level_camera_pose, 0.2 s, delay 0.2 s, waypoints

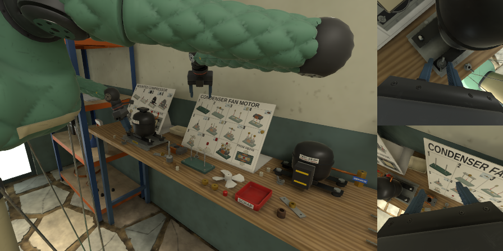R 59 175 1011, 7 88 48, 99 0 -14, 76. L -354 400 1171, 37 93 -3, -8 0 -100, 34. Base. Camera 459, 0 31 95, 100 0 0
R515544503507588548599500486076 L412600543537593497492500400034 B500500500

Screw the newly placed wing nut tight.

R515544503507588546599500486076 L407600547
